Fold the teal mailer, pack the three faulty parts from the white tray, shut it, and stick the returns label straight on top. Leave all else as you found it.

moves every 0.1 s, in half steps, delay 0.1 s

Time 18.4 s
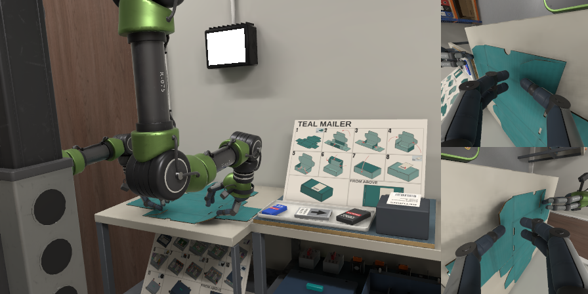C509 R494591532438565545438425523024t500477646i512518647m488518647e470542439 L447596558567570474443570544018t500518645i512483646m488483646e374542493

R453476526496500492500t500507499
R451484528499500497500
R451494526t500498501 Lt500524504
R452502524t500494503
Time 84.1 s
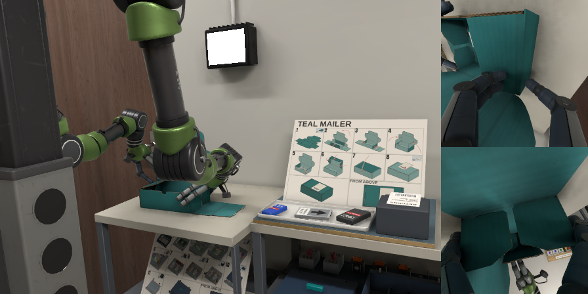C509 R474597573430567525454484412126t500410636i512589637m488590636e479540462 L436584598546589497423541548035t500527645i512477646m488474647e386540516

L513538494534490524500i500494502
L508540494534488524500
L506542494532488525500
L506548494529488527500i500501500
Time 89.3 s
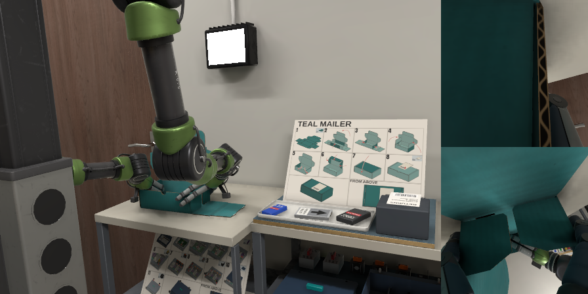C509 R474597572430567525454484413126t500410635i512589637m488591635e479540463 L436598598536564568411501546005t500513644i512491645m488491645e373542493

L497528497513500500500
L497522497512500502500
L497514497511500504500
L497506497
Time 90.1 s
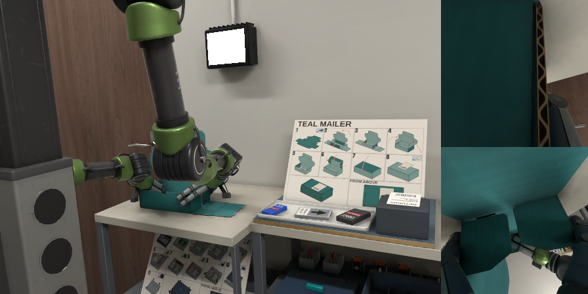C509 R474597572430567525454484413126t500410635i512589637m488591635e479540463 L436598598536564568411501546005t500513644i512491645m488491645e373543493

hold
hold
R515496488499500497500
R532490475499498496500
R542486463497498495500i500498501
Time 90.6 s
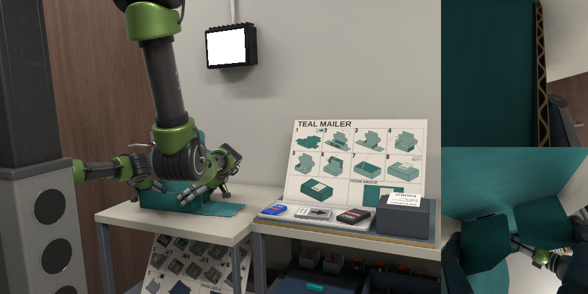C509 R475597572430567525454485412126t500410635i512589637m488591636e479540462 L436598598535564569411501546005t500513644i512491645m488491645e373542493

R540482456497500495500t500501501m500499500
R529480446495508496500t500501501m500501500
R515480436492516497500t500500501i500498502m500498502
R508478433488520498500t500508506i500489507m500490507
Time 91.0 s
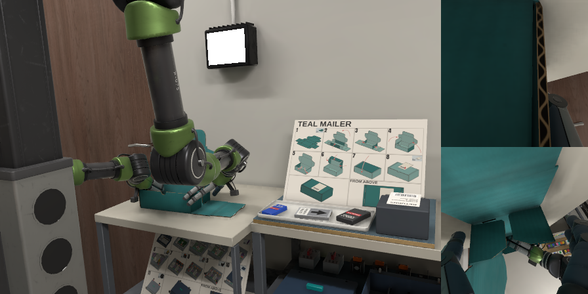C509 R482594564432570524453485413126t500411636i512587638m488588637e478541456 L436598598536563569411500546005t500513644i512491645m488491645e372542492

R506476439487522502500t500510507i500489507m500488508
R512476451484526505500t500512508i500488507m500488508
R517476463480530508500t500512505i500489504m500488505
R520474471477532511500t500513503i500489502m500487502
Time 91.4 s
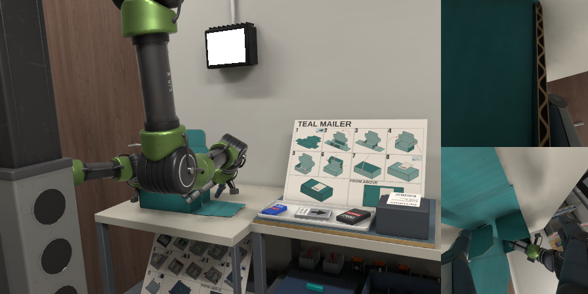C509 R483590553436571528441478422126t500420643i512577645m488579644e474543446 L436598598536563569411500546005t500513644i512490645m488491645e372542493

R522474473475534511500t500512501i500488501m500487501
R523474474475534513500t500512500i500489500m500489500
R523474474477534511500t500511500i500489500m500489500
R526478479477532511500t500511500i500490500m500489500
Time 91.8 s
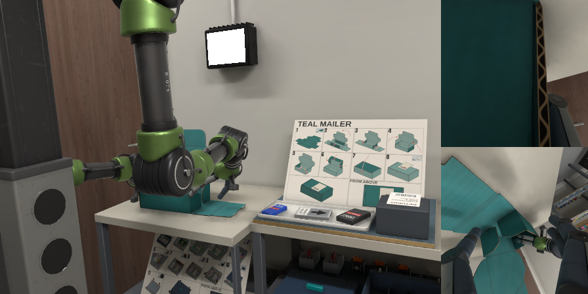C509 R487585549437571531429463440110t500435646i512562647m488563647e473543443 L436598598536563569411500546005t500513644i512490645m488491645e372542492

R527480484477532511500t500511500i500489500m500489500
R533484490477532511500t500511500i500489500m500489500
R535488495477534511500t500511500i500489500m500489500
R540494501477534511500t500511500i500489500m500489500
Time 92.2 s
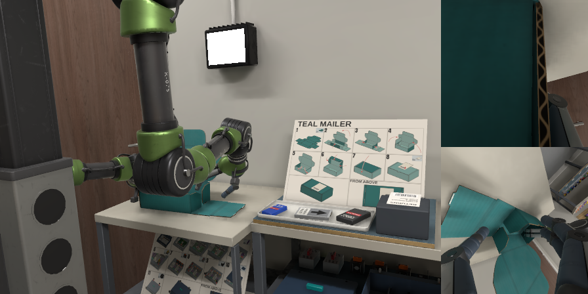C509 R493582545439571534422451462084t500449646i512550647m488550647e473543444 L436598598536563569411500546005t500513644i512490645m488491645e372542493

R544498506475534513500t500511500i500489500m500489500
R549502512475532513500t500511500i500488500m500488500
R551504517477532511500t500512500i500488500m500488500
R552506520477532511500t500512500i500488500m500488500
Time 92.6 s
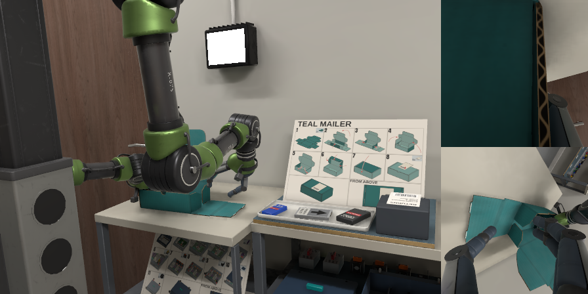C509 R500581546440572536421440487058t500462646i512537647m488537647e477542450 L436598598536563569411500546005t500513644i512490645m488491645e372542492

R552506520477534511500t500513500i500487500m500487500
R552506520475534511500t500507499i500495499m500495499
R549506517478532509500i500497499m500497499
R534504511485520506500t500504500i500496500m500496500
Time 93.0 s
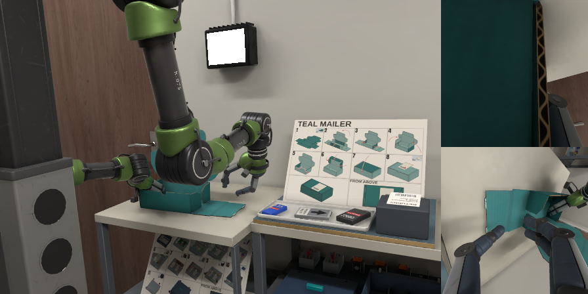C509 R510582550443573538425435513030t500476646i512523647m488523647e483541459 L436598598536563569411500546005t500513644i512490645m488491645e372542492

R515500505492510504500t500503500i500498500m500498500
hold
Rt500503500i500497500m500497500
Rt500502499i500498499m500498499
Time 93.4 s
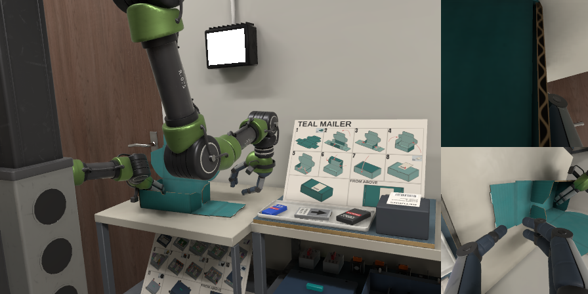C509 R515583552444573539429433524025t500479646i512521647m488521647e486539463 L436598598536563569411500546005t500513644i512490645m488490645e372542492

Ri500498500m500498500
Rt500501500
R499500497t500502500i500499500m500499500
R497500497
Rt500499500i500501500m500501500
Ri500499500m500499500
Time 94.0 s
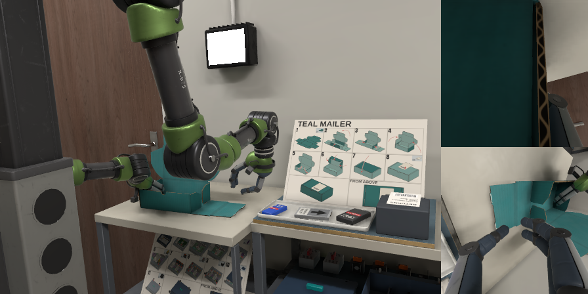C509 R514583551444573538429434524019t500482645i512519646m488519646e486539463 L436598598536563569411500546005t500513644i512490645m488490645e372542492

hold
hold
R500524500505498510500
R500548500511498518500
R500564500513498523500
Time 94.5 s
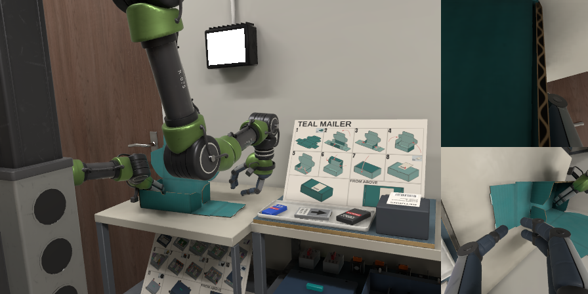C509 R514585552441571539431431523020t500481645i512518646m488518646e486539463 L436598598536563569411500546005t500513644i512490645m488490645e372542492

R498562499512498521500 Li500506498m500506498
R496552501506498515500
R491540503
R488524504
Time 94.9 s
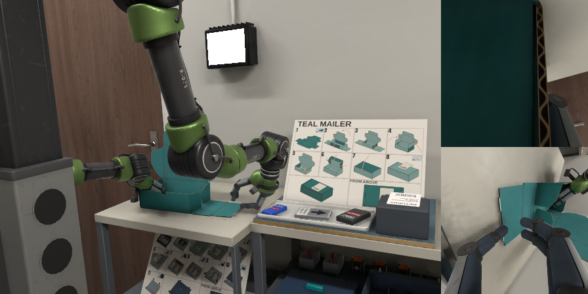C509 R514596552433561542440422517020t500481645i512518646m488518646e488539463 L436598598536563569411500546005t500513644i512490645m488491645e372542492

R485512506
R485502506
R485498506
R485490506
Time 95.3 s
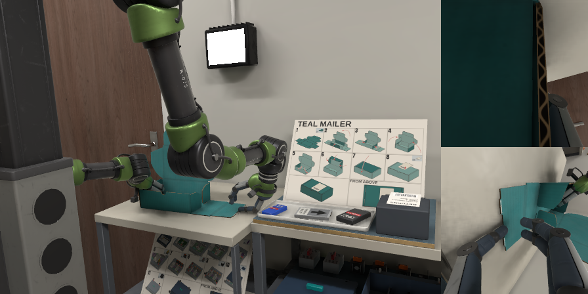C509 R512598553433561542440422518021t500480645i512518646m488518646e488539463 L436598598536563569411500546005t500513644i512491645m488491645e372542492

R486480504502500501500t500502500
R485468506t500504500
R483462507t500506500
R476460509499500497500t500507499
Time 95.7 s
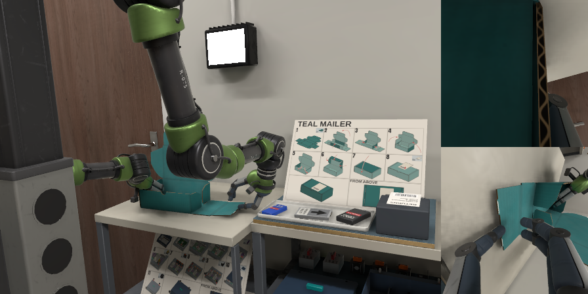C509 R511594553434562543439422518025t500476646i512518646m488518646e487539463 L436598598536563569411500546005t500513644i512491645m488491645e372542492

R471462511494500492500t500508499
R461464514492502487500t500508499
R456468517492502485500
R453474520492502485500t500505500
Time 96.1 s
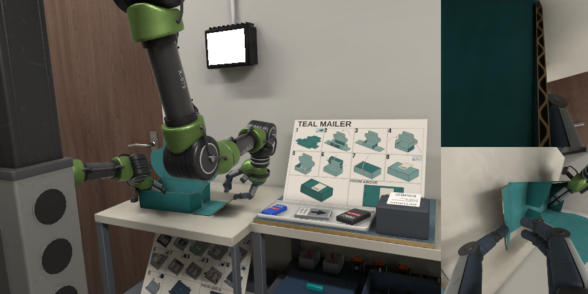C509 R508587555439567541434427521018t500483645i512518646m488518646e485539463 L436598598536563569411500546005t500513644i512491645m488491645e372542492

R458480518492502485500t500498500i500503500m500504500
R486484504492502485500t500494501
R519492487491502484500t500492501m500503500
R539522477490502480500t500484501i500510500m500509500
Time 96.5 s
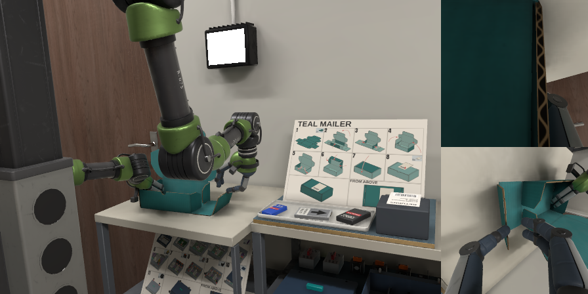C509 R503583557447575538428436525021t500482645i512520646m488521646e483540463 L436598598536563569411501546005t500513644i512491645m488491645e372542493

R542550476490502480500t500484500m500509500
R527548484492502485500t500487500
R513524492t500496500
Rt500502500
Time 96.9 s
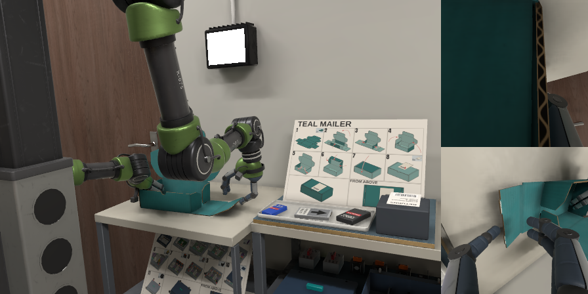C509 R510590553455582535422445530046t500466645i512529646m488529646e483540462 L436598598536563569411500546005t500513644i512491645m488491645e372542492

hold
hold
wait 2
R494522506497500495500
R485540512495500490500
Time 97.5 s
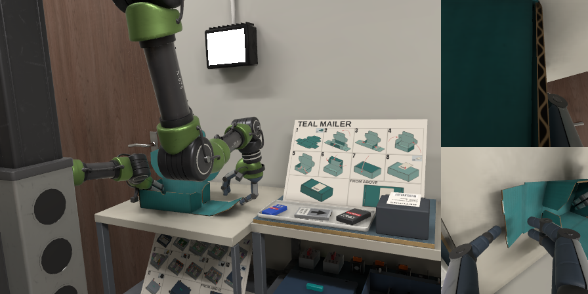C509 R510591553456583534421446530044t500469645i512530646m488530646e483540462 L436598598536563569411500546005t500513644i512491645m488491645e372542492

R471536518497500495500
R462512519504500506500
R460478518509498518500
R463454517513496525500
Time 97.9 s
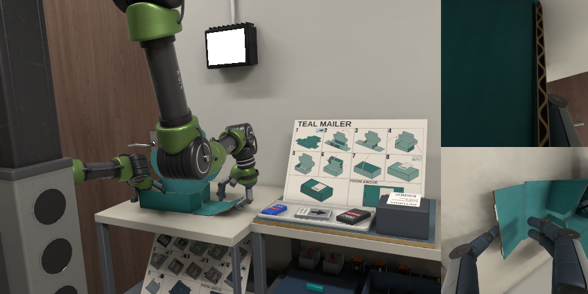C509 R505596557456583534421446530044t500469645i512530646m488530646e482540463 L436598598536563569411500546005t500513644i512491645m488491645e372542492

R465440516514496528500
R463438515511496525500
R458440518509496518500
R453442520507498511500
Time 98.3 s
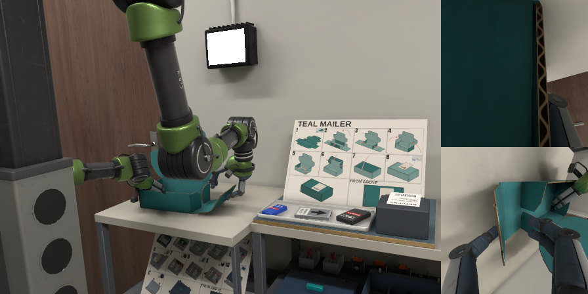C509 R498585560444573539430433524045t500468646i512530646m488530646e482540464 L436598598536563569411500546005t500513644i512491645m488491645e372542492

R448448523t500502500
R445452526
R442458527499498502500
R440462528t500502500
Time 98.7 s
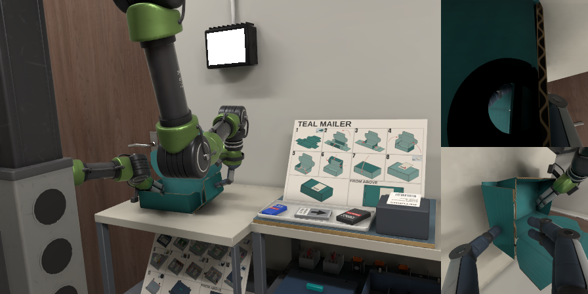C509 R489576564441570540432430522044t500469646i512530646m488530646e481539465 L436598598535563569411500545005t500513644i512491645m488491645e372542493

R437468531
R434476533
R430488531
R440496526
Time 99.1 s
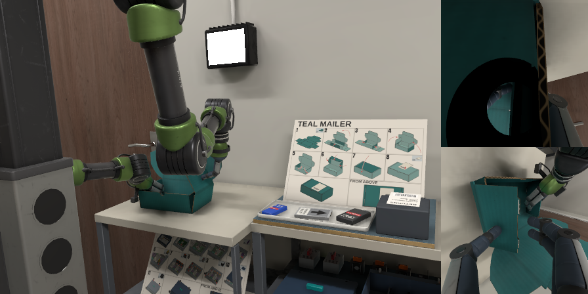C509 R478571570441570539432430522043t500469646i512530646m488530646e480538469 L436598598535563569411500545005t500513644i512491645m488491645e372542493

R497496503500500500500
R562494479501500498500t500503500i500497500m500497500
R607494458499502497500i500498500m500498500
R621494454499502497500
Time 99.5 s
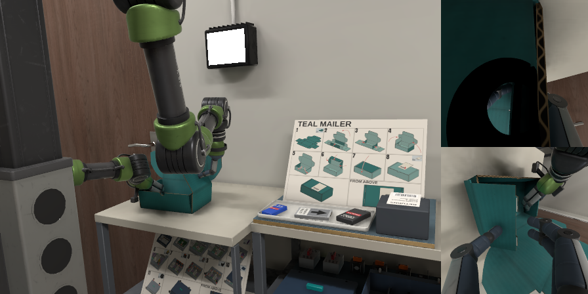C509 R480570570441571539431431522040t500471646i512529646m488529646e479538471 L436598598535563569411500545005t500513644i512491645m488491645e372542493

R621500454497500495500t500502499i500498500m500498500
R619506453496500492500t500502499
R615522454495502490500
R608536456494502487500t500499500
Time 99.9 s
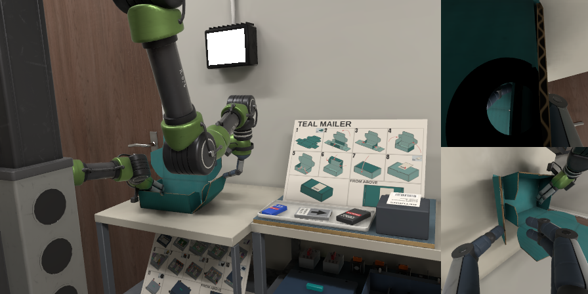C509 R502570561443573538429433523036t500474645i512527646m488527646e484538469 L436598598535563569411500545005t500513644i512491645m488491645e372542492

R592556464494502485500t500499501
R572570474493502483500
R541582486492504485500
R510582501494502487500
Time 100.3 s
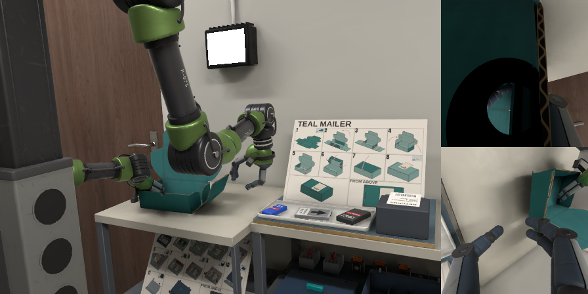C509 R518581555450579536424440527037t500473645i512526646m488527646e488538467 L436598598535563569411500545005t500513644i512491645m488491645e372542492

R475556517499500497500
R449520531506498508500
R440484535509498516500
R440466533511498518500
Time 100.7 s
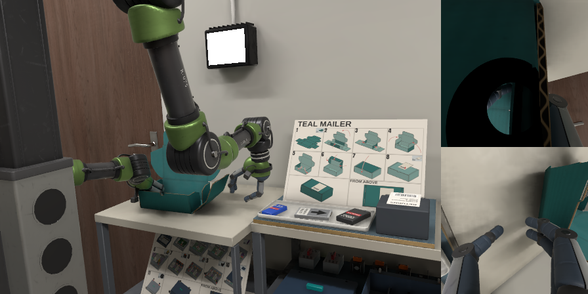C509 R514590559450579536425440527037t500473646i512526646m488527646e487538468 L436598598535563569411500546005t500513644i512491645m488491645e372542492

R443460531
R443460531
R440466533
R437474531498500499500
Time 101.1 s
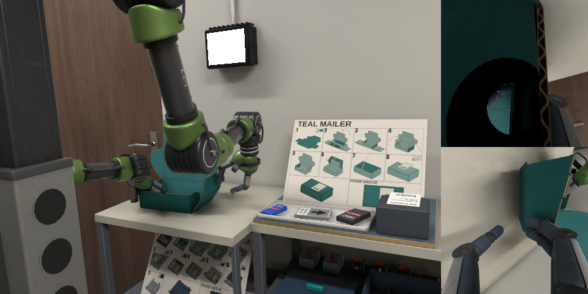C509 R503583565445574539428434524036t500473646i512526646m488526646e485538469 L436598598535563569411500546005t500513644i512491645m488491645e372542492

R434484533497500497500
R434490533496502494500 Lt500495498i500504498m500504498
R433498530494502487500 L498502499505498497500t500498499i500501499m500502499
R434504526492504480500 L498496499505496497500t500501500i500499500m500499500
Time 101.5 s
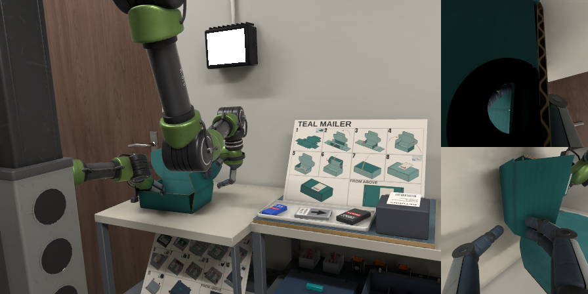C509 R492580571447576537427437526036t500473646i512526646m488526646e483537472 L436598598535563569411500545005t500513644i512491645m488491645e372542493

R445510519491504470500i500501501 L498490499t500502500i500498500m500498500
R457514515491506463500 L498482499503496499500t500503500i500497500m500497500
R470522513495506458500i500504501 L496464499490502499500t500504500i500496500m500496500
R477530511499508458500 L496446499475510500500t500507500i500492501m500491501
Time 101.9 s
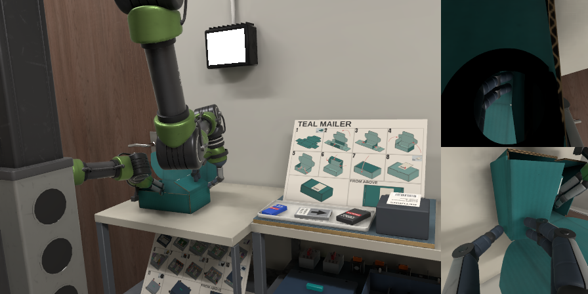C509 R483582575463587534417453531035t500473646i512523646m488526646e478536476 L436596598534563570410501544012t500517645i512488645m488488645e372542492

R485536508501508458500i500505502 L496434501465516499500t500507500i500492501
R488540504501510458500i500504502 L496432501463518498500i500493501m500493501
R491542503501512458500 L489430496461518495500t500508501i500490501m500490501
R492544504501512460500 L480428489462516494500t500503500i500494500m500494500
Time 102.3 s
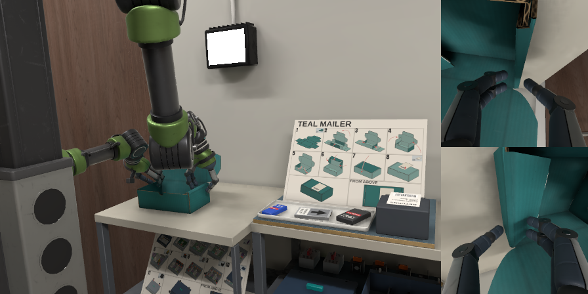C509 R480588576489593535410475536038t500473646i512529648m488526646e473536476 L435585598541575552414511551028t500525645i512480646m488480646e373542493

R493546502498512461500i500499500 L468426483463516490500t500510500i500487500m500487500
R492546499497512465500i500498499 L456426481462516487500t500502500i500496500m500496500
R494532498498508476500i500497499 L445434488463516485500t500510500i500489500m500489500
R498514499498504487500i500497499 L439442500463514485500t500515500i500484500m500484500
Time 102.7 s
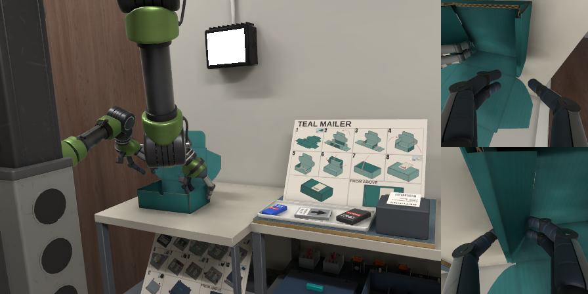C509 R480597577513593534410497543038t500473646i512529647m488526646e468535480 L429572595550582528421529554045t500532645i512470647m488470647e375543495

R501504498i500497500 L433454518463514485500t500517500i500483500m500483500
Ri500497500 L427462528463514485500
L422468537463516485500
L424470538465514484500
